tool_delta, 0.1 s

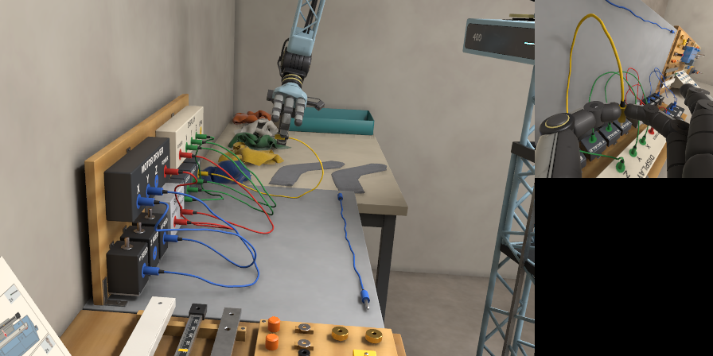R 55 352 1492, -13 67 -73, 7 -73 -68, 4, tips 0 -16 157, 30 94 176, 0 11 160, -30 94 177. Base. Camera 529, 1 30 95, 100 -4 0

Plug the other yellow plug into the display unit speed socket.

R451487495489494508496t500522485i500500500m500466471r500500500 B500500500
